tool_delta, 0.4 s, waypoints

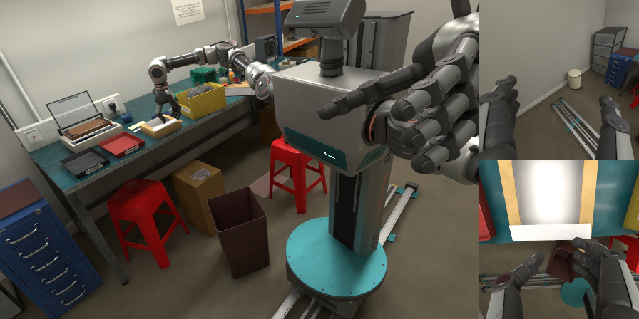R -422 481 1236, -6 100 6, 67 0 74, 46, tips 0 -33 145, 23 30 147, 0 30 147, -23 29 147. L 106 125 246, -91 32 -24, -17 25 95, 126, tips 0 76 145, 23 -74 147, 0 -74 147, -23 -74 147. Base. Camera 1318, -8 53 84, 99 15 0

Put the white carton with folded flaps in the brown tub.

R500500500500500500559t500468499i500533500m500530499r500530500
